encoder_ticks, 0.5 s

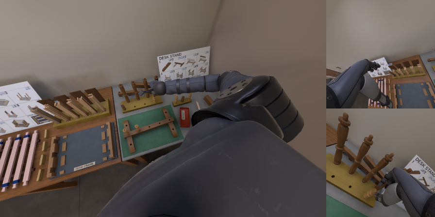R joints 25 52 -58 102 7 -63 83, 508 -309 135, 7 -3 -100, 92 -39 8, 10, tips 15 29 124, 15 65 126, 6 43 74, -10 40 66, -22 39 59. L joints 100 47 -66 101 73 -97 49, 562 218 616, 0 0 -100, -100 0 0, 96, tips 15 12 123, 21 -106 124, 4 -106 125, -13 -107 122, -28 -104 102. Torso joints 911. Base. Head -41 62. Camera 99 -42 801, 36 -31 -88, -65 -76 0
2331,2639,1384,3208,2123,1326,2998,10,15,29,124,15,65,126,6,43,74,-10,40,66,-22,39,59,3184,2584,1298,3200,2876,948,2609,96,15,12,123,21,-106,124,4,-106,125,-13,-107,122,-28,-104,102,911,0,0,2048,1585,2748

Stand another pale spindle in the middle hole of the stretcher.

2321,2619,1381,3179,2096,1337,3010,10,15,28,124,15,66,126,6,44,74,-10,40,66,-22,39,59,3183,2583,1297,3200,2876,948,2609,96,15,12,123,21,-106,124,4,-106,125,-13,-107,122,-28,-104,102,911,0,0,2048,1587,2748
